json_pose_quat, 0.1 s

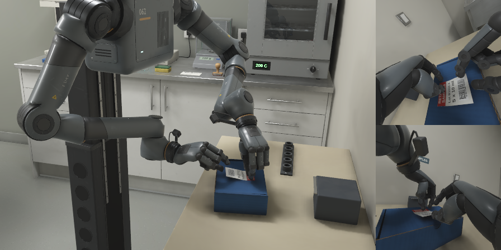R 383 -60 95, 80 28 -54, 61 -40 69, 6, tips 17 31 124, 25 62 125, 6 44 75, -13 41 67. L 468 -39 80, 12 -12 -99, -69 71 -17, 3, tips 17 -32 124, 25 -60 125, 6 -44 75, -13 -40 67. Base. Camera 757 -1067 613, -41 85 -35, 90 44 1
{"right": {"position": [0.383, -0.060, 0.095], "rotation": [0.144, 0.701, 0.527, 0.458], "gripper": 0.006, "thumb": [0.017, 0.031, 0.124], "index": [0.025, 0.062, 0.125], "middle": [0.006, 0.044, 0.075], "ring": [-0.013, 0.041, 0.067]}, "left": {"position": [0.468, -0.039, 0.080], "rotation": [0.035, -0.376, 0.923, -0.078], "gripper": 0.003, "thumb": [0.017, -0.032, 0.124], "index": [0.025, -0.060, 0.125], "middle": [0.006, -0.044, 0.075], "ring": [-0.013, -0.040, 0.067]}, "base": [0.000, 0.000, 0.000]}

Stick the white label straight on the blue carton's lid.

{"right": {"position": [0.382, -0.062, 0.095], "index": [0.025, 0.063, 0.125], "ring": [-0.013, 0.041, 0.066]}, "left": {"position": [0.468, -0.037, 0.075], "rotation": [0.035, -0.377, 0.922, -0.078], "gripper": 0.006, "thumb": [0.017, -0.029, 0.124], "middle": [0.006, -0.043, 0.075]}}
